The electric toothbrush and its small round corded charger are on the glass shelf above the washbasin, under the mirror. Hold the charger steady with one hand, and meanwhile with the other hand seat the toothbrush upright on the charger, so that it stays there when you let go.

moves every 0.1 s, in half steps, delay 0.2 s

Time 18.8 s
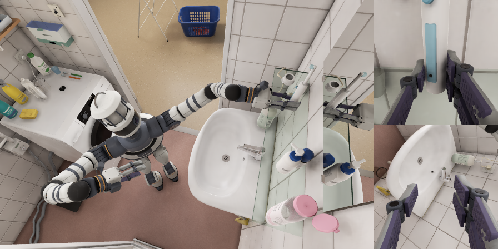C561 R432706311565558549545418536050e340713292 L587672362596500474474500404025e515722419

R528480522521500486500
R520486514516500490500
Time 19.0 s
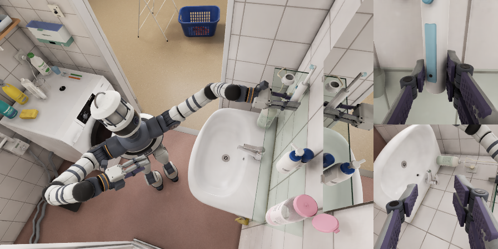C561 R437703315570546555538411527050e341714290 L587672362596500474474500404025e515722419

R513490509511500493500
R505496505505500497500
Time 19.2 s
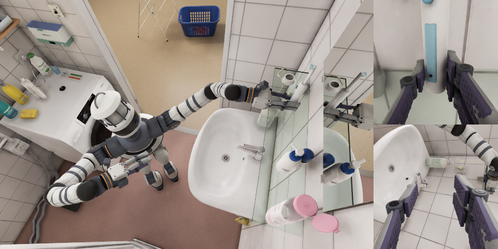C561 R440701318572538558533408520050e342716289 L587672362596500474474500404025e515722419

hold
R500500500
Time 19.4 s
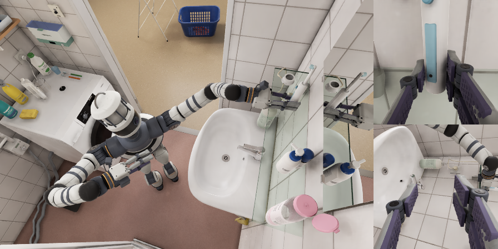C561 R441699319573534560531406516050e343717288 L587672362596500474474500404025e515722419

hold
R502498501502500500500 L498498500
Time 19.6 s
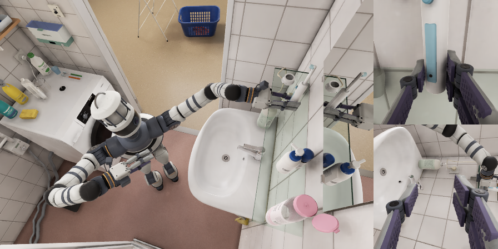C561 R441699319573533560530406515050e343717288 L587672362596500474474500404025e515722419

R511492510509502496500 L484486504
R519484518518502491500 L469474508
R527478526526502487500 L448470515500502500500
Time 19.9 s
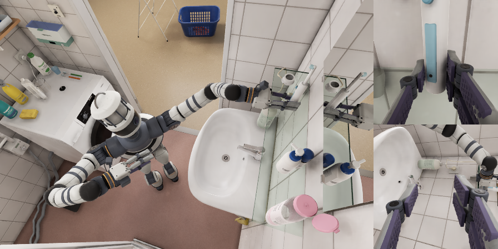C561 R442699319573533560530406515050e343717288 L587672362596500474474500404025e515722419

R536474530532502488500 L434474518500506500500
R539470532534504489500 L429484520500510502500
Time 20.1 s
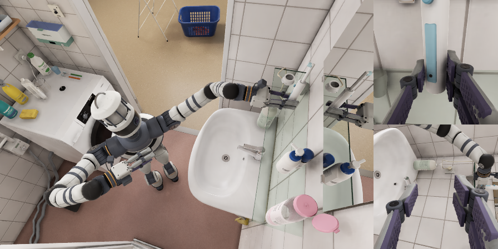C561 R444697321574527561528404509050e343717288 L584670363596500473473500404025e514721420

R536470530536506489500 L426496518500512502500
R536472530536506489500 L421506514500514502500
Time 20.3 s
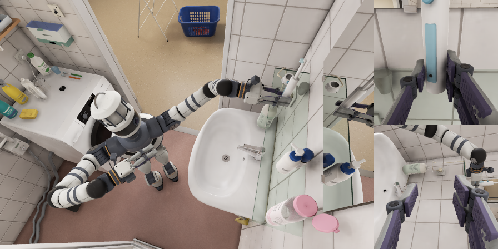C561 R447695325575517564524403497050e345718287 L577667365596499472472500404025e513721422

R536472528537506493500 L423514505500516502500
R535472526540506494500 L422518495500520502500
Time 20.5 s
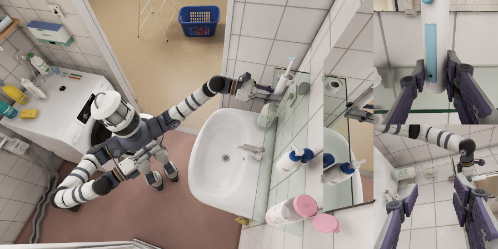C561 R452691328577506563520403484050e347719286 L569666367594500467467500406025e513722424

R533474527538506497500 L425518488500520502500
R531476525539508499500 L423518482502522501500
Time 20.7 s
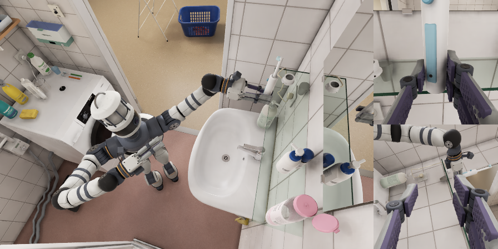C561 R456688331578495562517406471050e350720285 L560668368592499462462500408025e513724427

R529476524537508499500 L425520480502522501500
R531478523538508503500 L424522478500522502500
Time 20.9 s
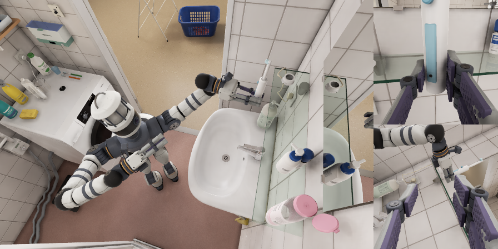C561 R459686334580486559515411458050e353720285 L552670367589499455455500411025e513726428

R531478523536508505500 L424522478500524502500
R526480522535510508500 L424522478500524502500
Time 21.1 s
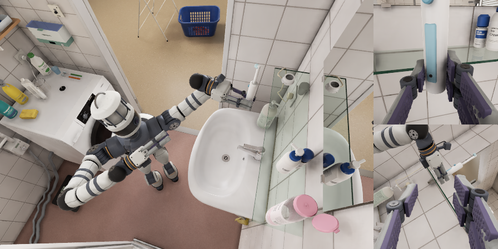C561 R463682337582477553514419443050e358720285 L542672364585500447447500415025e513727429

R526480522535510510500 L424522478500524502500
R526484520535510510500 L424520476500522502500
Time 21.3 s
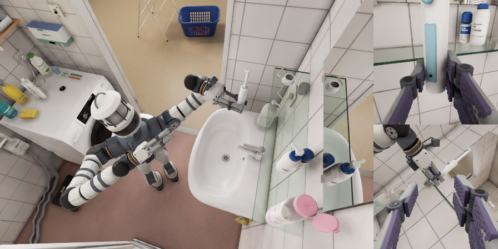C561 R466681339583473548514426435050e360719285 L536674362581500442442500419025e513727430

R525484518534510512500 L424520476500524500500
R520484516532510515500e507454537 L424520478500524500500
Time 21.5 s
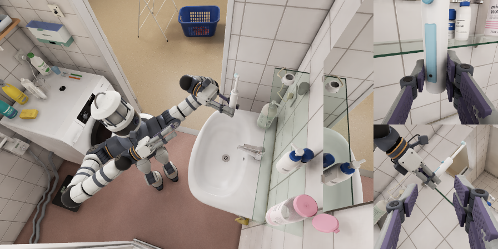C561 R469679341586471542514435425050e362716287 L528676360576500435435500424025e513728430

R520484516531510517500 L422522478500524502500
R518486516532510519500 L422522478502524501500
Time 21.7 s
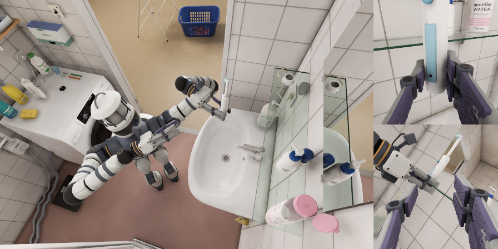C561 R471677343589470535514446417050e365713290 L520679357571500429429500429025e513727430

R518488514530510521500 L424522478502522500500
R515490511528510522500e493452553 L436518481500520500500
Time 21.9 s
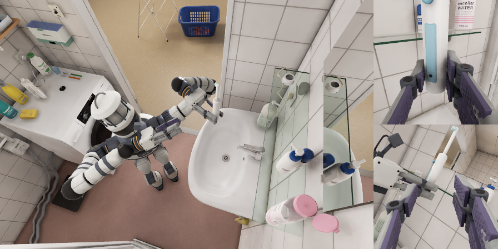C561 R474675345592471528514457411050e365708294 L511681355565500424424500435025e512727431

R513490509527510524500e498460550 L449514486500516502500
R513492509527510526500e499466548 L464510488500512502500
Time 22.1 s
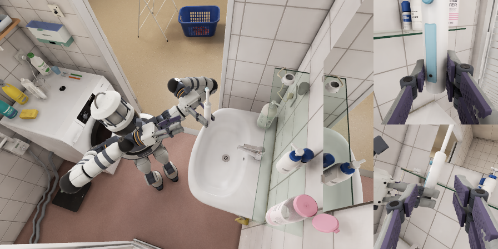C561 R476674346594476522514469406050e364702300 L503683353559500419419500441025e511726431

R510494508525510527500e504474542 L475506492500508500500
R506496507520508522500e511486526 L489502497
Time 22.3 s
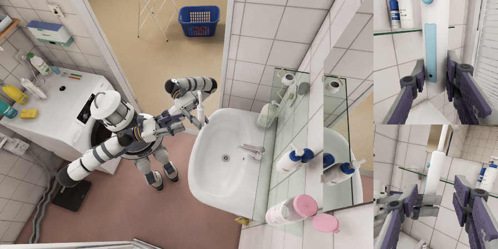C561 R477673347597482517513480403050e364698305 L498685352554500416416500446025e511725431

R503498505515506519500e517496510 L496500499500502500500
R502498501510504514500
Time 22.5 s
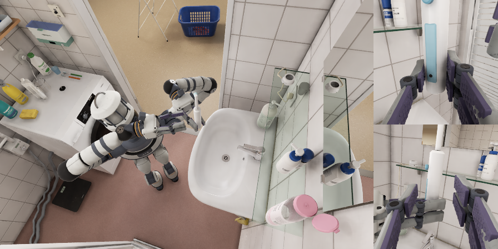C561 R478672348599490512511491401050e364695310 L495686351552500414414500448025e511724431

R502500501506502509500e514502499
R500498500503502503500
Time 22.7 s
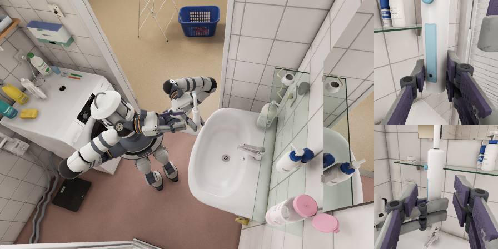C561 R479672349600497509509497400050e366695311 L494686351551500414414500449025e511724431

R500498500
R500500500
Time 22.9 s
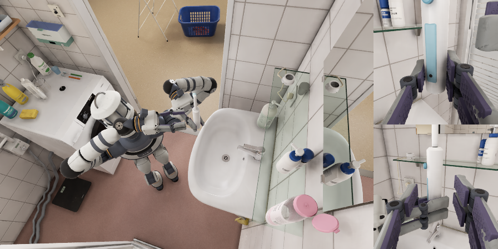C561 R479672349600501508508500400050e368695311 L494686351551500414414500449025e511724431

L500500500
R506500500500500500497
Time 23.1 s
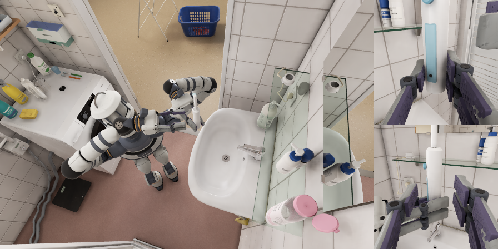C561 R479672349600501508508500400050e368695311 L494686350551500414414500449025e511724431

R534500504500500500497e541510498
R562502507e576522500
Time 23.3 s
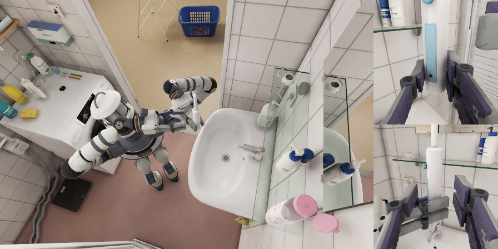C561 R479672349600501508508500400050e368695311 L494686350551500414414500449025e511724431

R568502508e579526503
R555500505500500498497e563524505
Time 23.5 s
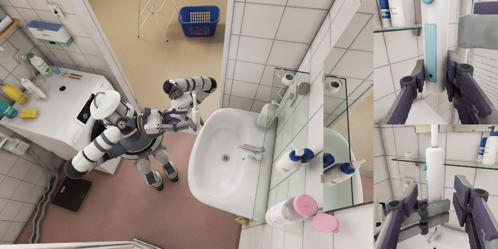C561 R484672350600502508508500400050e371695311 L494685351551500414414500449025e511724431

R536498503e544518503
R523500501e529514501
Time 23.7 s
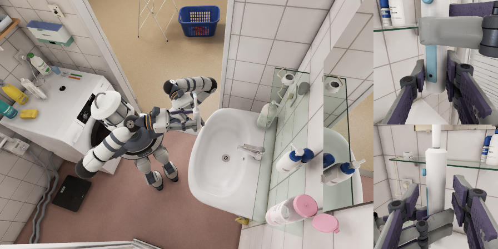C561 R491673350600502508508500400047e380698311 L495686350551500414414500449025e511724431

R512500499
hold
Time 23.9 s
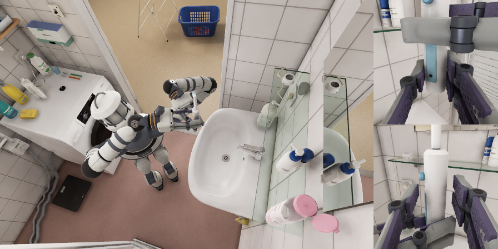C561 R494673351600502508508500400047e385700312 L494685351551500414414500449025e511724431

hold
R500500502500500500460
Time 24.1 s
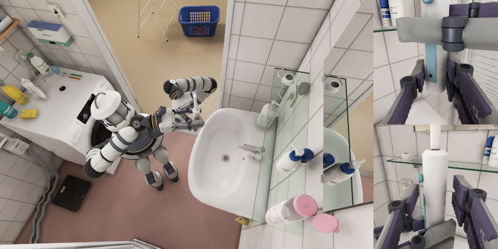C561 R495673350600501508508500400047e387701312 L495686350551500414414500449025e511724431

R502500500500500500460
R500500500500500500460
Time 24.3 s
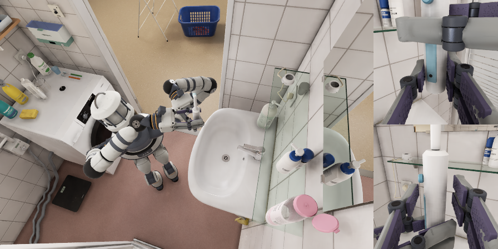C561 R495672351600501508508500400047e387701312 L494686351551500414414500449025e511724431

hold
hold
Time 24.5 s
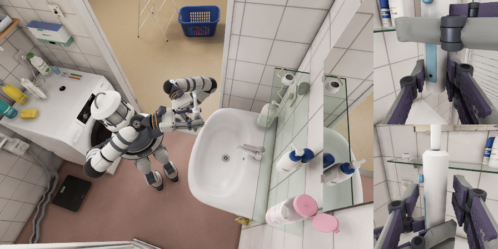C561 R495672351600501508508500400047e387701312 L495686350551500414414500449025e511724431

R500500500500500500466
hold
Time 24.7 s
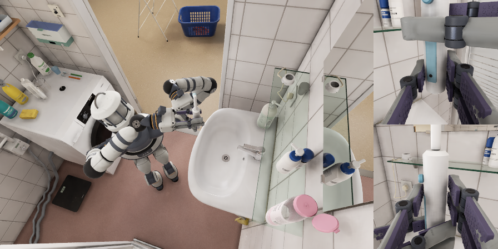C561 R495672351600501508508500400025e387701312 L494686350551500414414500449025e511724431

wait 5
L500500500500500500529
hold
hold
hold
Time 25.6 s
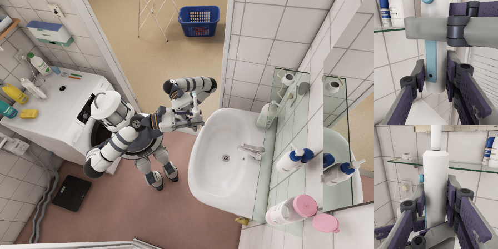C561 R495672351600501508508500400025e387701312 L494686350551500414414500449025e511724431

hold
hold
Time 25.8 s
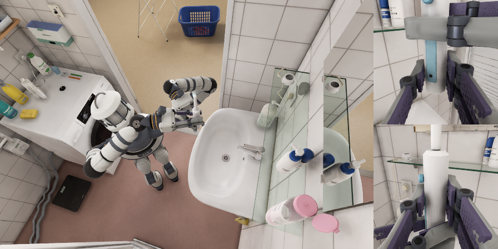C561 R495673351600501508508500400025e387701312 L494686350551500414414500449031e511724431

L493500512
L480500534
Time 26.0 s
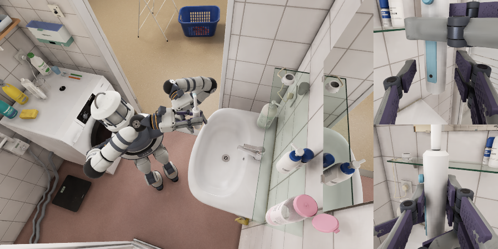C561 R495673351600501508508500400025e387701312 L494686350551500414414500449054e511724431

L474500560500498500500
L477498582500492502500
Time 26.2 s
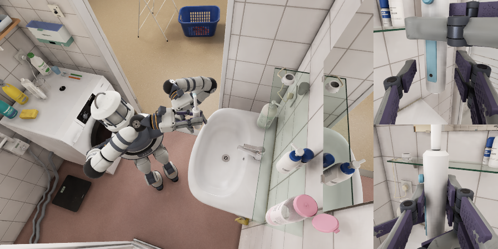C561 R495673350600501508508500400025e387701312 L494686351551500414414500449054e511724431

L508498581502482501528
L552500561502470501500
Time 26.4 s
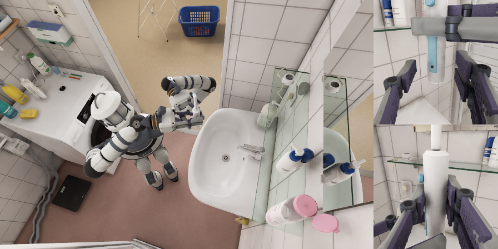C561 R495672351600501508508500400025e387701312 L491686357551500414414500449054e510725433

L587496542503464503500
L603490532503462503500
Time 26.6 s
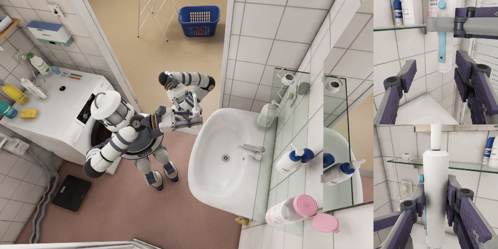C561 R495672351600501508508500400025e387701312 L491685366556500417417500444054e509725436

L607484531501462504500
L609480531500462502500
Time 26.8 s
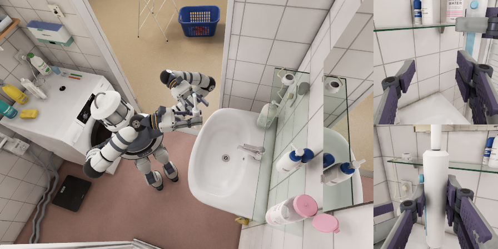C561 R495673351600501508508500400025e387701312 L500685371566501425425499434065e509727436

L610480528500464502500
L610480528502464501500
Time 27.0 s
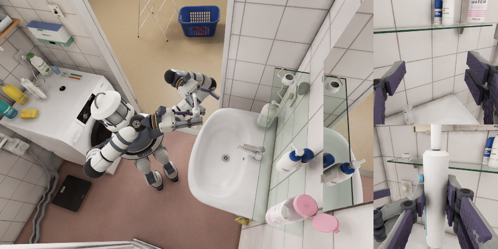C561 R495672351600501508508500400025e387701312 L511683374575503434434499425082e511729435

L608480529502464501500
L606480529500464502500
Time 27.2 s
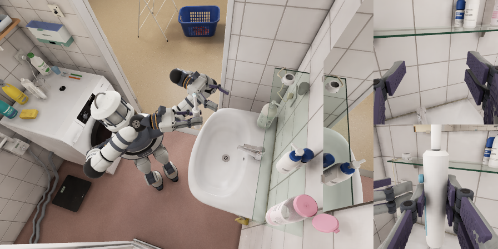C561 R495672351600501508508500400025e387701312 L523681377583504444444499417082e512730434

L609480531500464500500
L606482529500464500500
